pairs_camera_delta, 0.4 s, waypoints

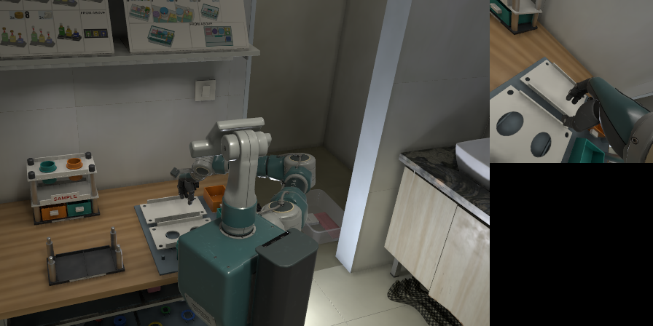R -210 129 1801, -7 89 46, -51 -43 75, 32, tips 15 23 125, 24 70 125, 6 70 125, -10 40 66, -21 39 59. Base. Camera 1092, 7 -88 -47

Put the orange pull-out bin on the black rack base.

position x=+76 y=-36 z=+109 rotation rx=+0.5 ry=+5.8 rz=+3.9 grip=-1 thumb thumb_x=+0 thumb_y=+0 thumb_z=+0 index index_x=+0 index_y=+0 index_z=+0 middle middle_x=+0 middle_y=+0 middle_z=+0 ring ring_x=+0 ring_y=+0 ring_z=-1 little little_x=+0 little_y=+0 little_z=+0 | base forward=+0 left=+0 turn_left=+0.0
